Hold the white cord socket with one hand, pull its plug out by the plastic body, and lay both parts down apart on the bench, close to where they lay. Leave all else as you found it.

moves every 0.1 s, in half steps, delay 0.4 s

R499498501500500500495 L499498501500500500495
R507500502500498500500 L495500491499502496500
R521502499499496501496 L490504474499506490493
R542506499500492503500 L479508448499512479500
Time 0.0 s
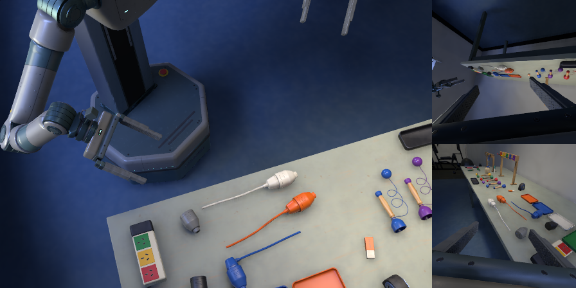C560 R443802413585548479475503403128e331829451 L571794523474543414595529486128e540817627

R564510495500488506496 L473512424500518470496
R577512494500484506500 L468514407498522463500
R584514493498484507495 L464516400497524459495
R585514495498484507500 L465516398497524459500e504496414
R584514496498484507496 L464516400497524459496
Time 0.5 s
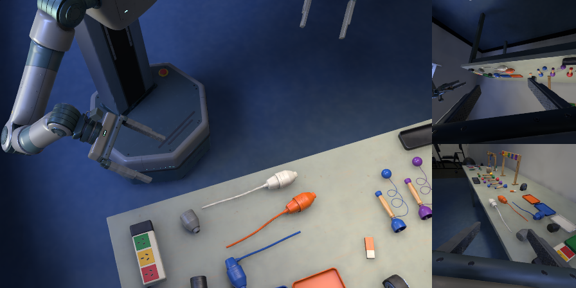C560 R448803413585549482478502403115e333828449 L569795518474545415596523482115e541817625

R585514497498482507500 L465518398497524459500
R585516497500482506495 L464518397497524459495
R585516497500482506500 L465520398497524459500
R585518497500484506496e593498479 L465520398497524459496
R585518497498484507500 L465520398497522459500
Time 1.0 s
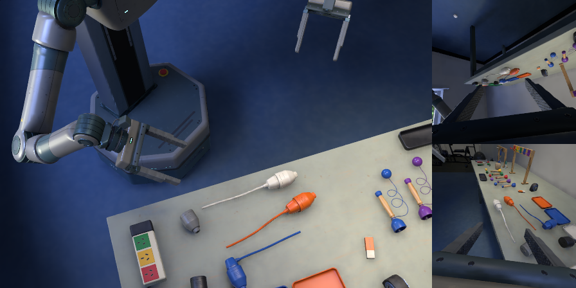C560 R465806412584554491489501401106e345824439 L562798497473552419594495466106e542816609

R585518497497484506495 L465520398497522459495
R585518497497484506500 L467522400497522459500e486484415
R585520497498484507496 L468522398497524459496e483482414
R584520499498484507500 L468524398497524459500e480482414
R584522499498482507495 L468524398497524459495
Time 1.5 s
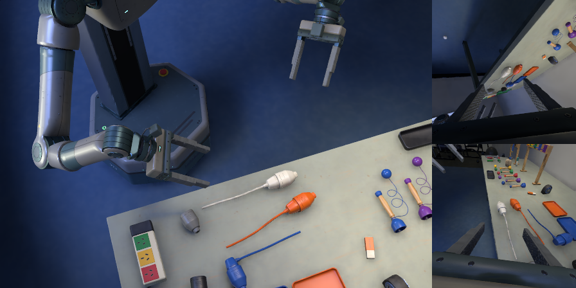C560 R483810410582558501501500400092e362823433 L555803475475558422581469451092e542813592

R582524500498484507500 L470526400496524457500
R582526500498484507496 L470526400496524457496
R582528503498484507500 L471530401496524457500
R579532503497484506496 L471534401497522459496
R573534505498484504500 L475538409499522460500
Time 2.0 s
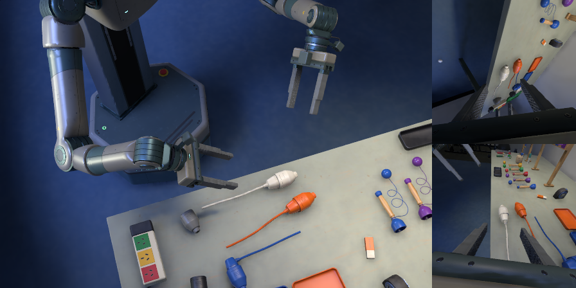C560 R500815410578562511514500401083e380820431 L549808453479563425559447439083e539809575

R566536507498486504495 L479540416498520463495
R554532508498488504500 L484536433498516469500
R538526508498492504500 L489530453497512476500e473496459
R521518508 L494520476e480504475
R508508506 L497510491499504493500
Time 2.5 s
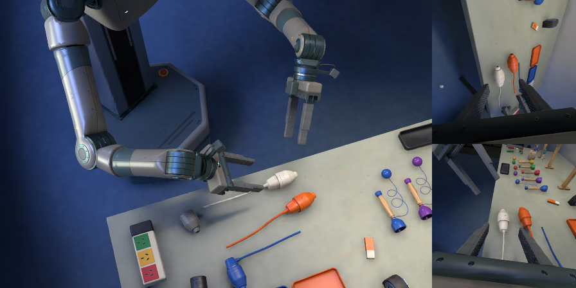C560 R517822410573565520526500403070e398816430 L543816433486567428530433432070e534803560

hold
hold
hold
hold
hold
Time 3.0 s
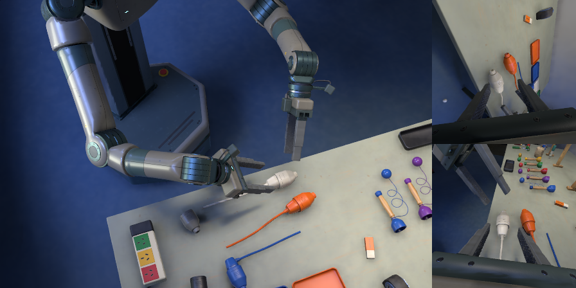C560 R523827411571567523531500405070e406814432 L542821424489568428516429431070e530802552

R500496503 L498496504
R498494504 L500496506
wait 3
R501500504500498500500
R508512506500494500500
R517526509500488500500
R524544511e533506515
